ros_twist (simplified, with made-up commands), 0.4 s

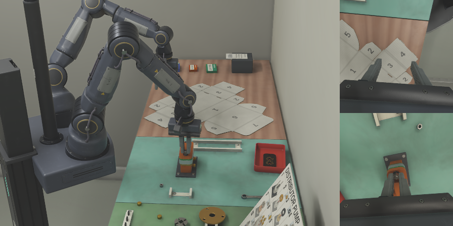R 364 -336 964, 6 7 -100, -76 65 0, 11. L 490 42 1043, 0 0 -100, -82 57 0, 65. Base. Camera -436 -1711 1911, 42 79 -45, 87 -49 -3

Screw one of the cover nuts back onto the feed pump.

right_twist: {linear: {x: 0.000, y: 0.000, z: 0.000}, angular: {x: 0.03, y: 0.04, z: -0.53}}
right_gripper: {position: 0.000}
left_twist: {linear: {x: 0.000, y: 0.000, z: 0.000}, angular: {x: 0.00, y: 0.00, z: 0.00}}
left_gripper: {position: 0.065}
cmd_vel: {linear: {x: 0.000, y: 0.000}, angular: {z: 0.000}}
